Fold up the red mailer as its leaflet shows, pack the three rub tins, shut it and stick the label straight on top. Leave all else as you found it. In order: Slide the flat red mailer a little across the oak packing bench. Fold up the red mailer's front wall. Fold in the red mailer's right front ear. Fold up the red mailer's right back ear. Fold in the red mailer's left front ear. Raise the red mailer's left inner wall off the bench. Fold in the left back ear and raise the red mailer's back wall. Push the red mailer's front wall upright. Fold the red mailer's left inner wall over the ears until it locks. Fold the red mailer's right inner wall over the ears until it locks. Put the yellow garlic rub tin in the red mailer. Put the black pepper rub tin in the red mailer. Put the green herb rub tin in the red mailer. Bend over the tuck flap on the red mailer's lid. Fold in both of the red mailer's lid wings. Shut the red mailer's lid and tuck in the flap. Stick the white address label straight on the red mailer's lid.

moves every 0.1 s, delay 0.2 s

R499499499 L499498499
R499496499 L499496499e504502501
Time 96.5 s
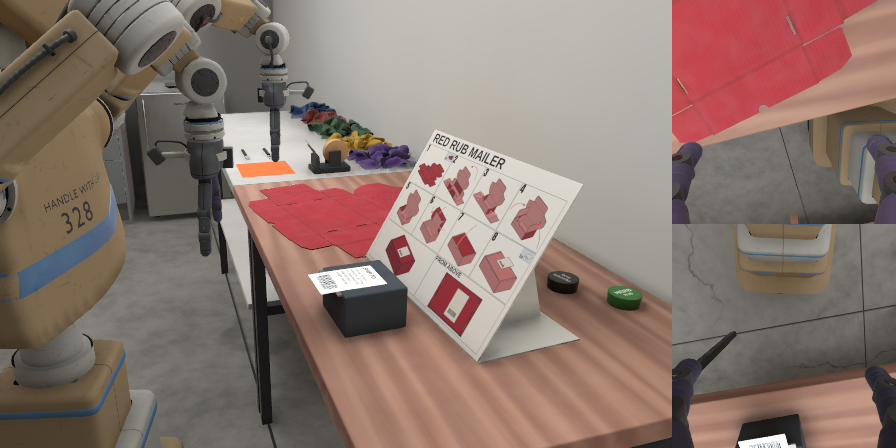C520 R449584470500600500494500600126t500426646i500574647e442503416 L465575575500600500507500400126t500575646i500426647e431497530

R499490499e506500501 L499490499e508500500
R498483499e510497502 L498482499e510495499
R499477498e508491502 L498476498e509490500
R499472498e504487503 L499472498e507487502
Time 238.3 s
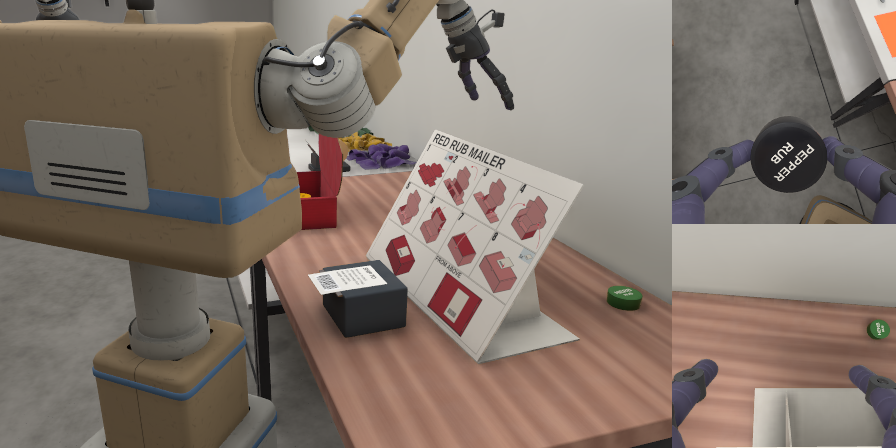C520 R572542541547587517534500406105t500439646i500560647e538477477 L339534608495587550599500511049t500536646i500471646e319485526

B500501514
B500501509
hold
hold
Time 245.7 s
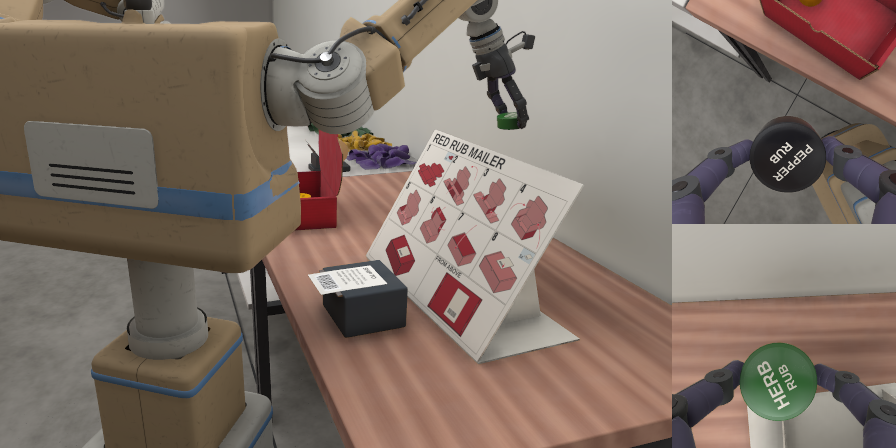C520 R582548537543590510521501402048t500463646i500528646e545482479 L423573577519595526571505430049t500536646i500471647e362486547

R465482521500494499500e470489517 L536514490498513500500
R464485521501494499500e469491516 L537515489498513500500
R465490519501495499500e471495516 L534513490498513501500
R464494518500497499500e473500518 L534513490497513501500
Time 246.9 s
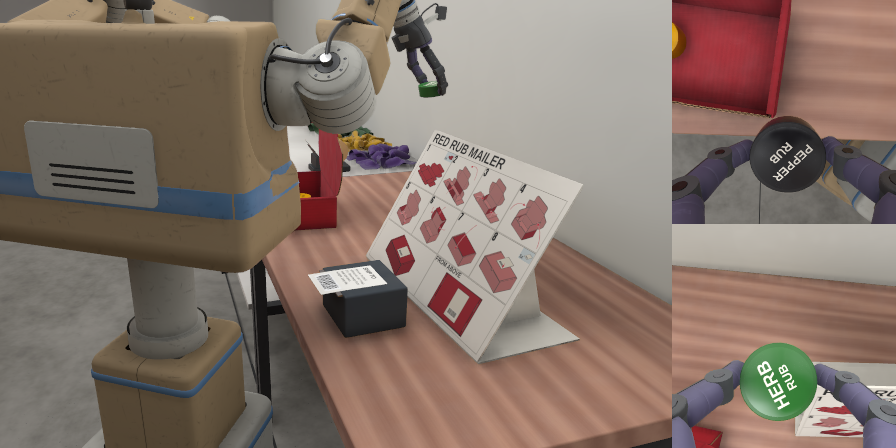C520 R550539558544588516533500406048t500463646i500528646e519476492 L458588567523597509535500406049t500536646i500471647e392497546

hold
L498499500
R499499497 L497500500
L497499500
hold
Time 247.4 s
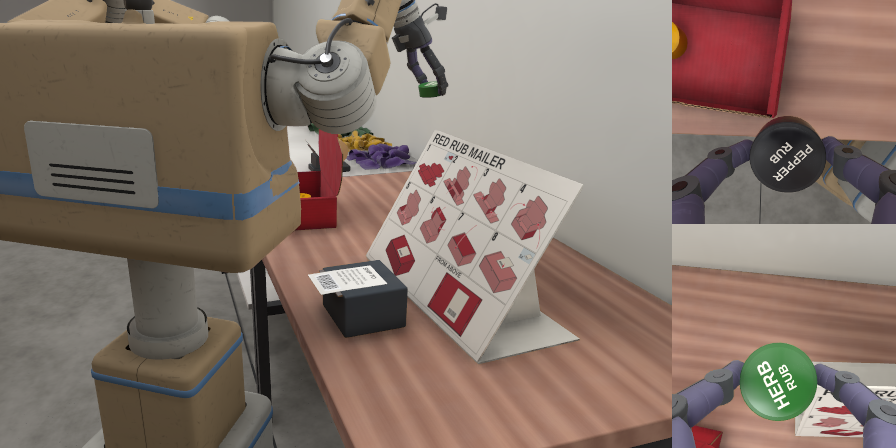C520 R550539558544588516533500406048t500463646i500528646e520476492 L457588567523597509535500406049t500536646i500471647e392497547

L498499499
L498499499
hold
B501503497
B502509491
B504516483
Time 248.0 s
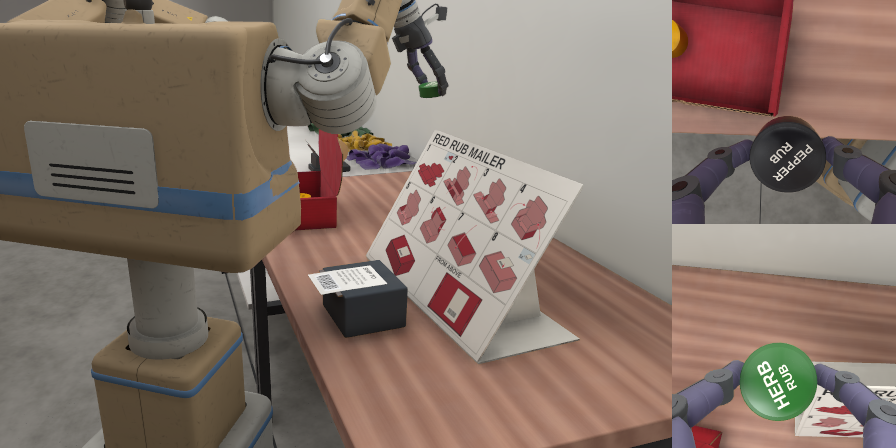C520 R550539558544588516533500406048t500463646i500528646e520476492 L457588567523597509535500406049t500536646i500471647e391497547

B506523476
B507530468
B509536461
Li500524493 B511542455
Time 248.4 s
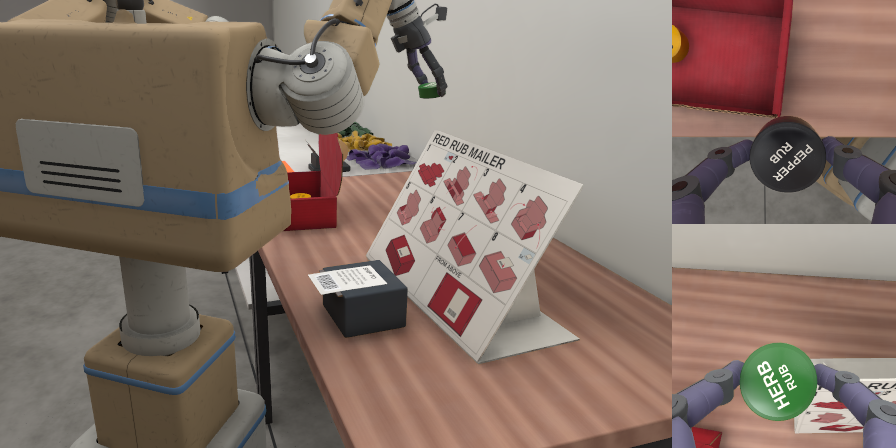C520 R549539555545588513528500404048t500463646i500528646e513476491 L456588570523597508530500405049t500536646i500471647e389497555

B513548450
B515553444
B517557439
B517560435
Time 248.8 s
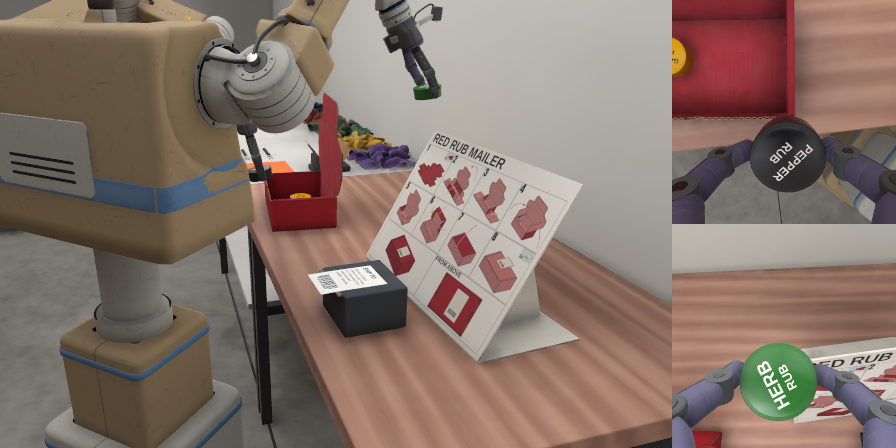C520 R545539548547588507514500401048t500463646i500528646e500476490 L456588576524597504516500401049t500536646i500471647e387497572

B519565431
B520567428
B520567428
B520568427
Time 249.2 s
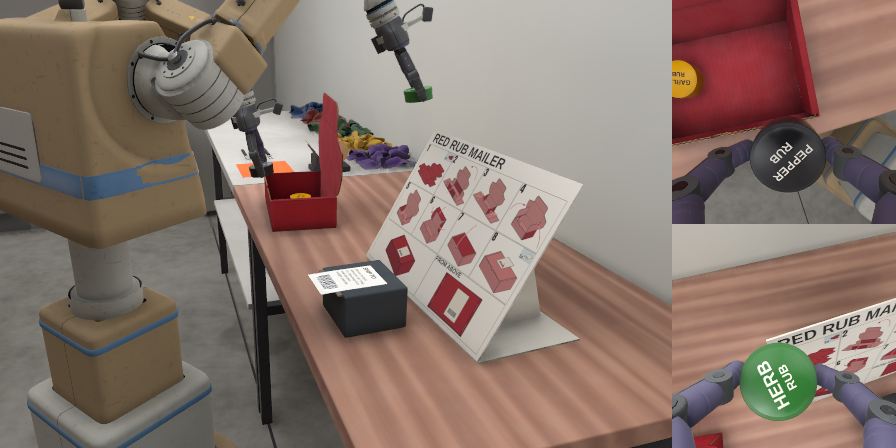C520 R538539539547588497494500400048t500463646i500528646e482476492 L456588585524597499496500400049t500536646i500471647e388497595

B520570425
B520568427
B521569426
B520567429
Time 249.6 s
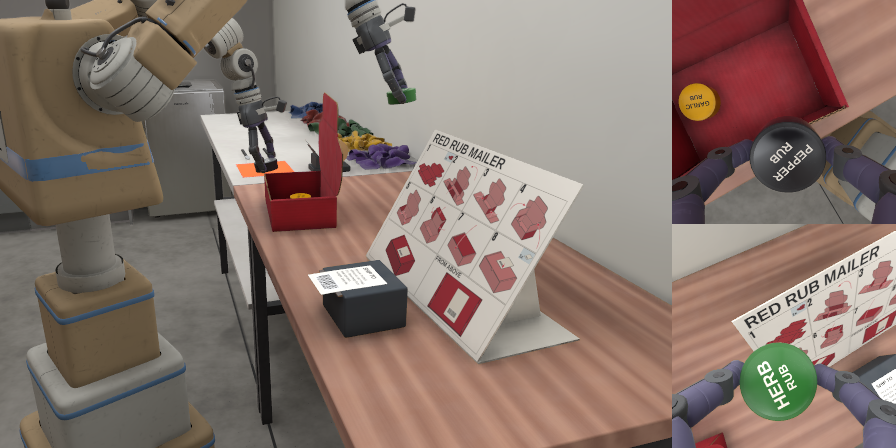C520 R528539532545588487472500404048t500463646i500528646e463476498 L458588595524597494474500403049t500536646i500471647e395497619

B519565431
B517560435
B516556439
B515554442
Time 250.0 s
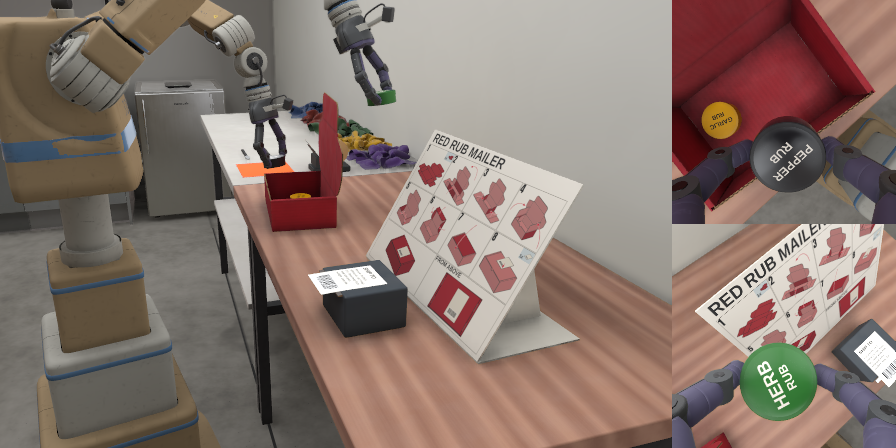C520 R518539528541588478452500412048t500463646i500528646e448476507 L463588604522597489454500411049t500536646i500471647e405497640

B513548449
B512544454
B510536462
B508531467
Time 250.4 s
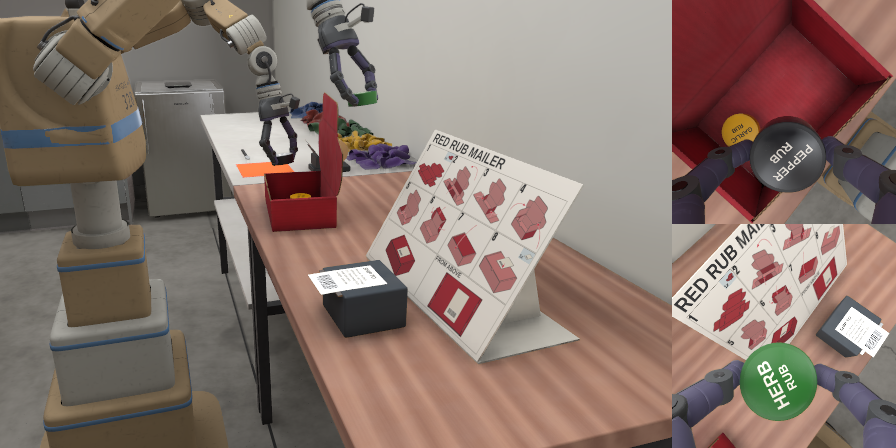C520 R509539525537588471438500421048t500463646i500528646e437476516 L467588609520597485440500420049t500536646i500471647e416497654

B506524474
B504517481
B502510489
hold
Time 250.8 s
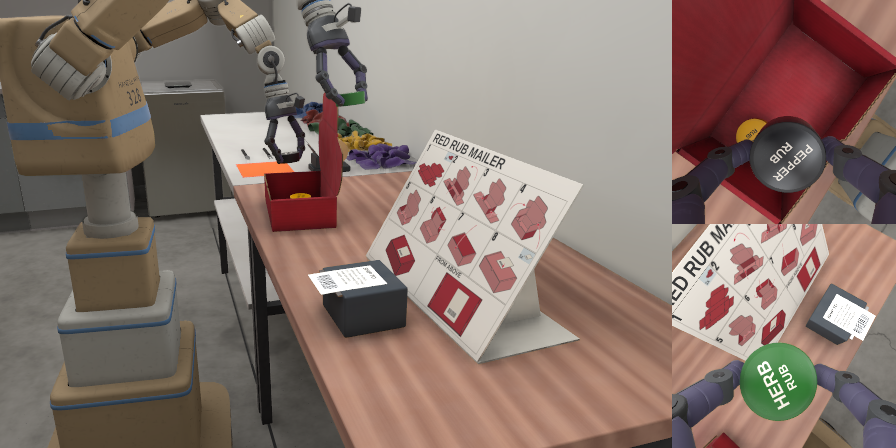C520 R504539525534588468431500427048t500463646i500528646e432476521 L470588612518597484433500426049t500536646i500471647e423497661

hold
R490515506502502501500 L504506494
R481530515503504502500e505505498 L510514489500499500500
R478537519503505503500e506507499 L512520488
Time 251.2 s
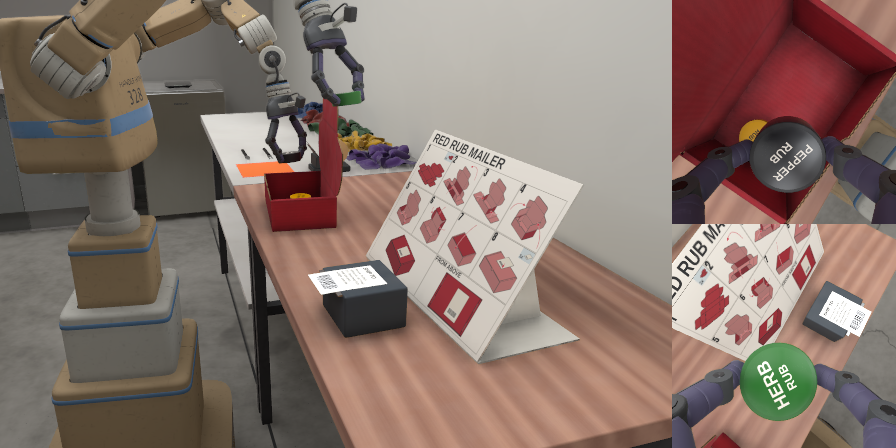C520 R503539524534588467430500428048t500463646i500528646e432476521 L471588612518597484432500427049t500536646i500471647e423498660

R477538519504505503500e509510499 L510522490500499500500
R477538519504504503500 L507524493
R477537519504504504500 L503526495500499500500
R477537521504505504500 L501527498
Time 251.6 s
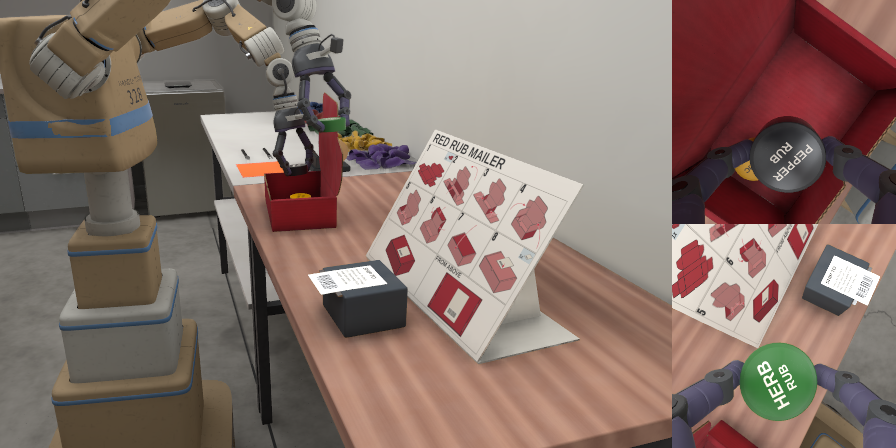C520 R494557532528591470425501433048t500463646i500528646e435479520 L476598607517597484433500426049t500536646i500471647e426507652

R479535522504505503500 L500526500500499499500
R480534525504505503500 L499525501
R483531528504504503500 L498523501500499500500
R487525531504504503500 L498519501
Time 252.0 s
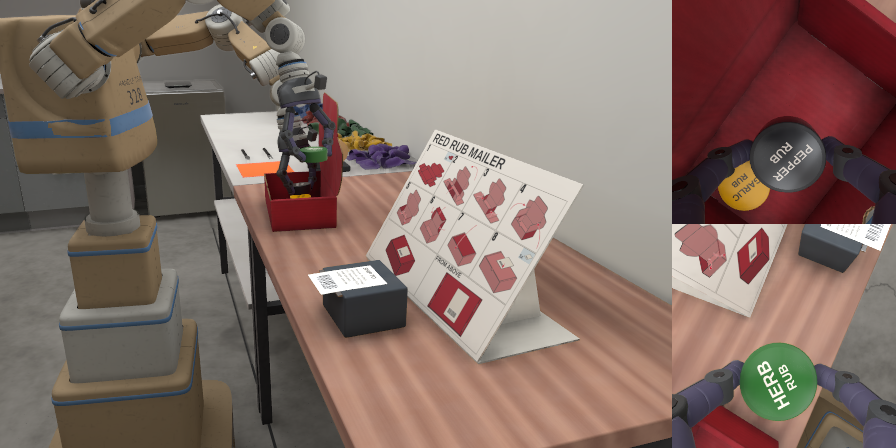C520 R485573541522594473421501439048t500463646i500528646e440487522 L477610606518597485434500425049t500536646i500471647e428516649

R490521533504505503500 L498516501501499500500e502520495
R493517532504505503500 L498511501e499516497
R495514529504504503500 L498507501500499500500e500512498
R496507518 L499503500e499508498
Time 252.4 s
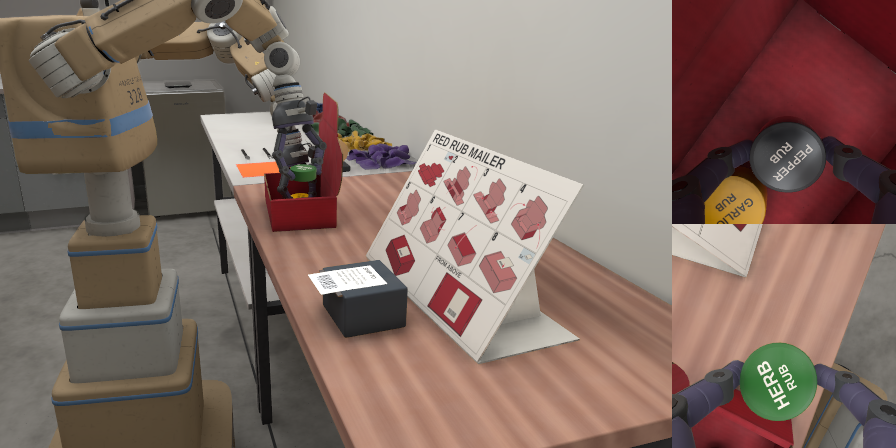C520 R481585555516596477417500445048t500463646i500528646e443495531 L477619606517597486435500424049t500536646i500471647e428523648

Le500504497
hold
hold
hold
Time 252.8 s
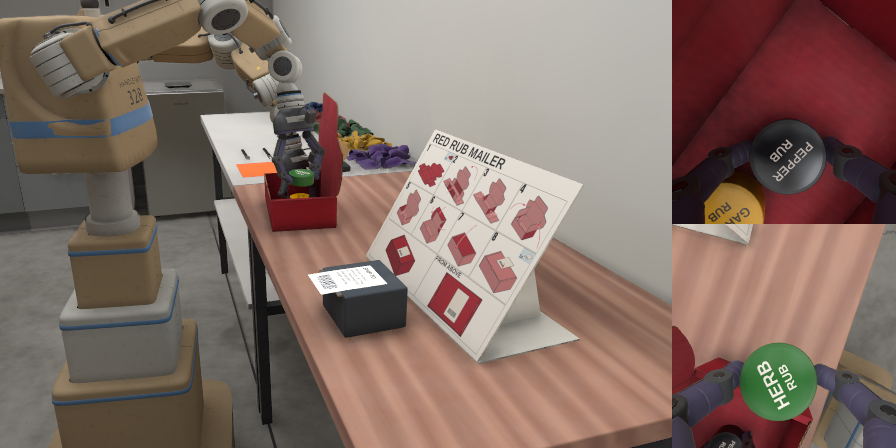C520 R480588561513597479415500447048t500463646i500528646e443497535 L477621606517597486436500423049t500536646i500471647e428524647

R499499500
R499499500
hold
R499499500
hold
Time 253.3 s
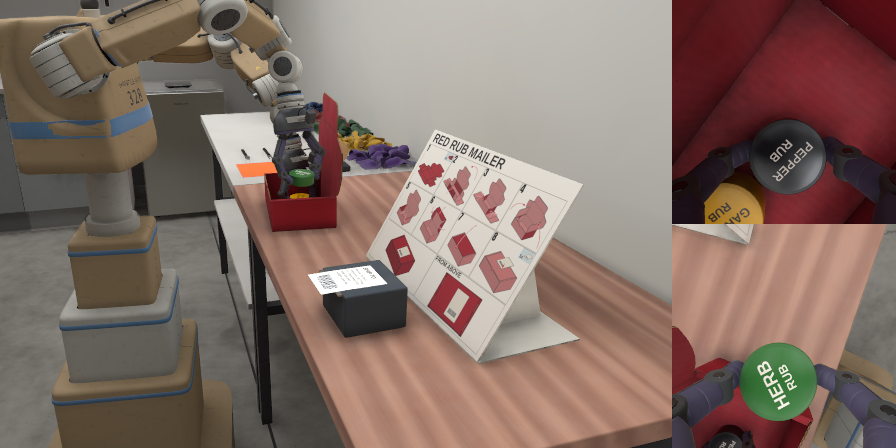C520 R480588561513597479415500447048t500463646i500528646e443497535 L477621606517597486436500424049t500536646i500471647e428524647

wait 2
Lt500492499i500512498
Lt500501500i500501500
Lt500502500i500498500
Lt500503500i500496500
Lt500508500i500487500
Lt500509500i500485500
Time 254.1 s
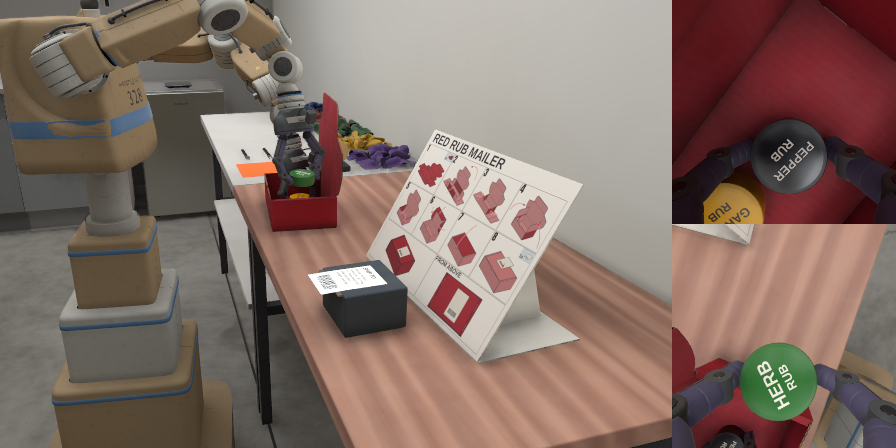C520 R480588561513597479415500447048t500463646i500528646e443497535 L477621606517597486436500424053t500539646i500469647e428524647

Lt500503500i500486499
Lt500498500i500490499
L498490501
L498475501t500498500i500502500
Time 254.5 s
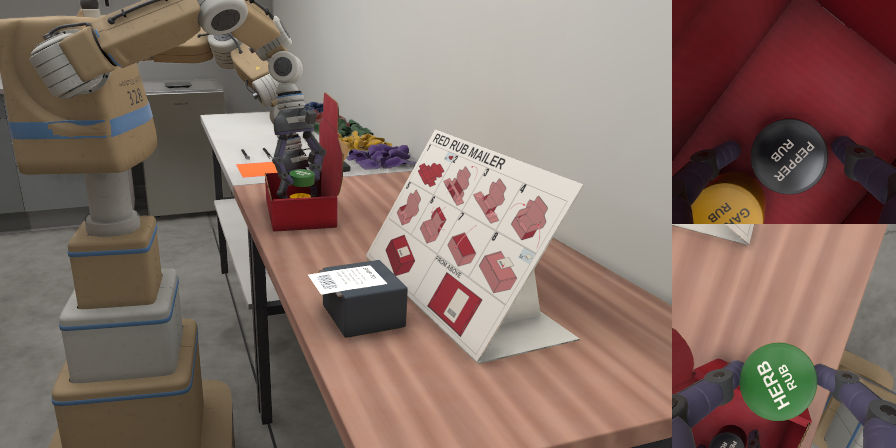C520 R480588561513597479415500447048t500463646i500528646e443497535 L477621606517597486436500424074t500545646i500454646e428524647

L498460500i500505501
L498450500
L496452501498496503500
L491462502494488508500
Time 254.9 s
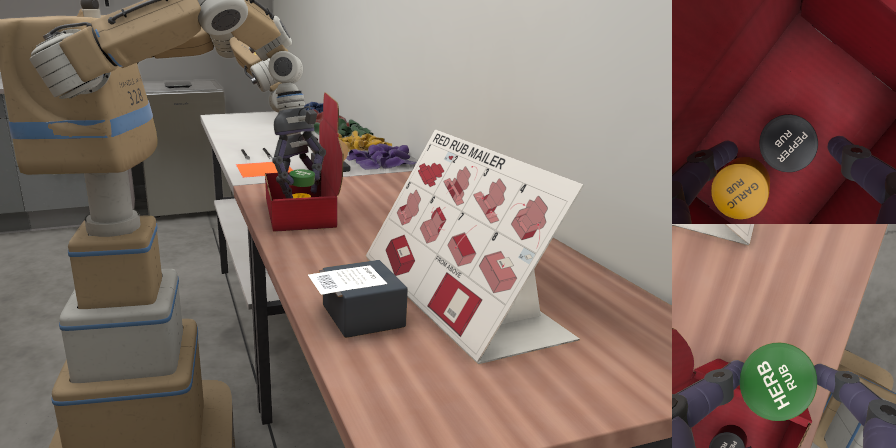C520 R480588561513597479415500447048t500463646i500528646e443497535 L477606606518597485436500424070t500543646i500457647e427513650

L486476504491483512500
L482485506489480514500
L485492505491484512500
Re503506500 L491496503496492506500
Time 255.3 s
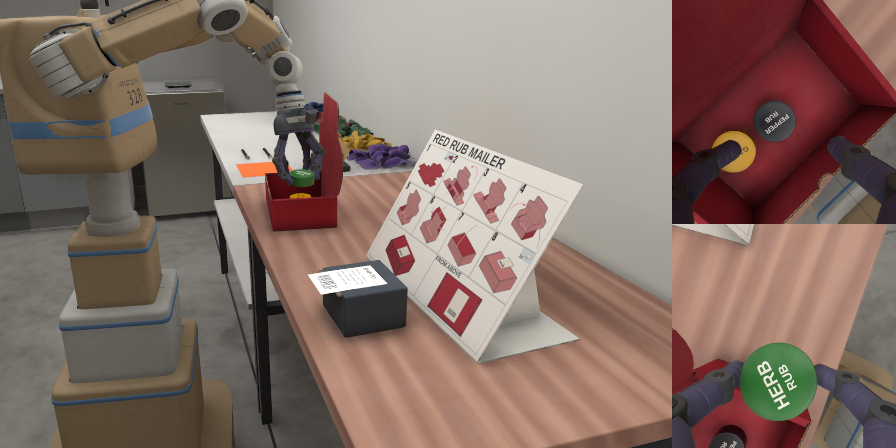C520 R480588561513597480415500447048t500463646i500528646e443497535 L472594607507597477456482412069t500543646i500458647e427508658

Re505510498 L496499501499498501500
R497501509501500501500 L494496503497495503500
R495504527502498502500e495506526 L488492507494488508500
R493506542502497502500 L484488513491482512500
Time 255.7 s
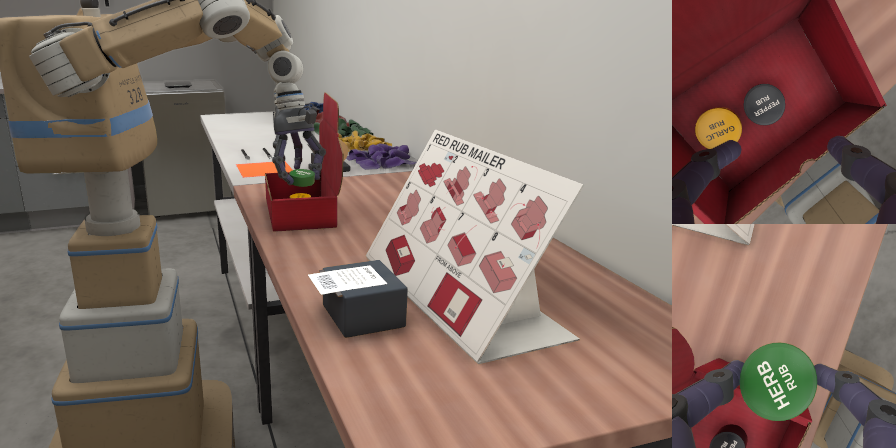C520 R480588563513597480415500447048t500463646i500528646e444500535 L469593608503596472466475409069t500543646i500458647e427508663

R492506547503497501500 L483486516489480513500
R492514544503497501500 L485485518488478514500
R494523536503497502500 L487485520488478515500
R496532524503497502500e496535523 L490485523488479515500
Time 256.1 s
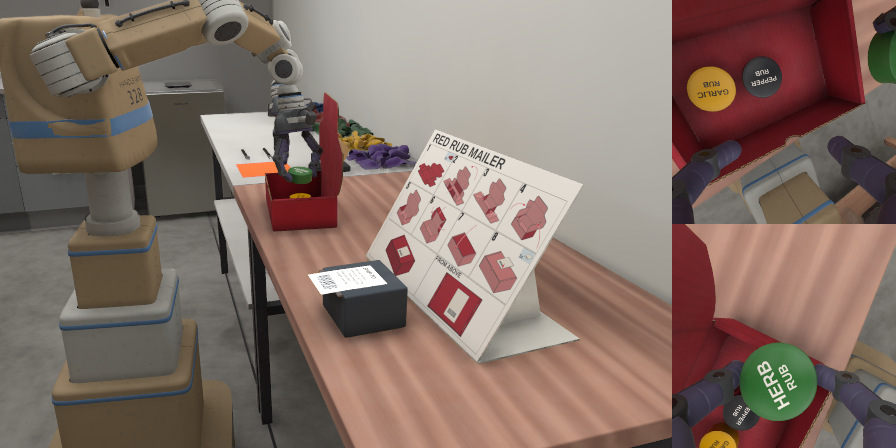C520 R477593581511598484418500443048t500463646i500528646e440505551 L463587614496590458500457409069t500543646i500458647e424511679

R498538510504497502500e502537508 L495487526488479514500
R500539501504497501500 L499489526489479513500
R501535498503497501500 L500490524490481513500
R499528498503497502500 L500492524490481513500
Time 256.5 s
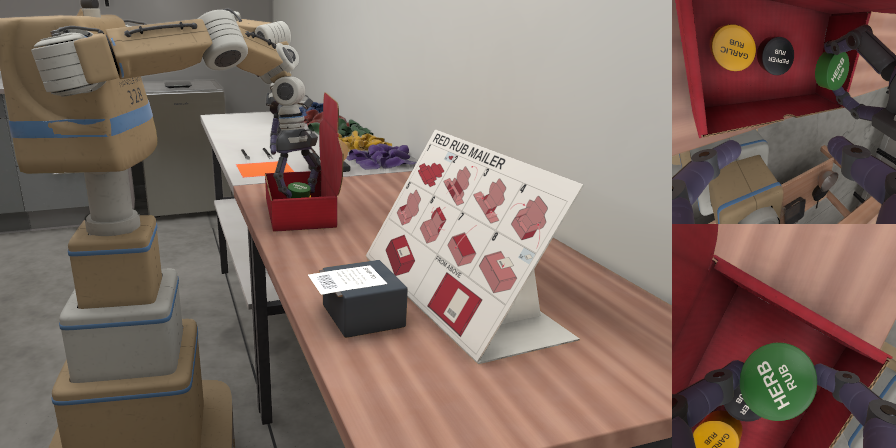C520 R477609589508599489420499439048t500463646i500528646e440519556 L461582625495580441537446424069t500543646i500458647e417516696

R498520499503497502500 L502494526489480513500
R499513499503497501500 L503495527488479514500
R499509498 L503496526488479514500
R499505497 L502497519492484510500
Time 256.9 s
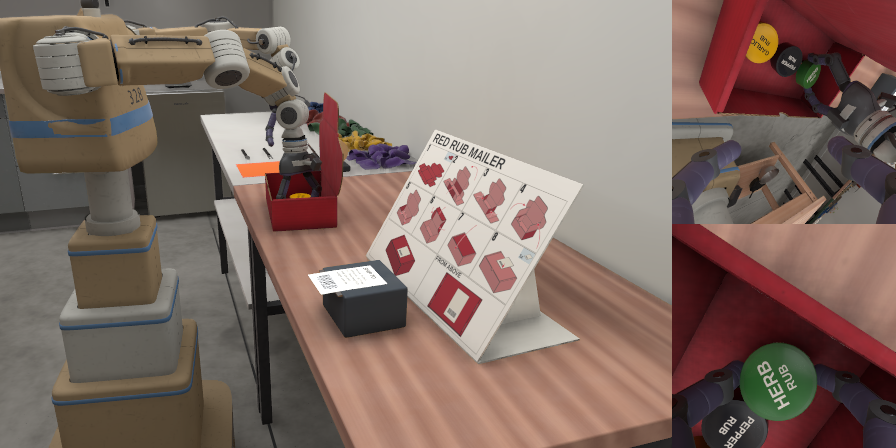C520 R477619589505600493423499436048t500463646i500528646e441526556 L463579636500569427568447449069t500543646i500458647e409522707

L501498508496493505500
L499499500499499501500
hold
R498499498i500479494 L499498498t500499500i500501500
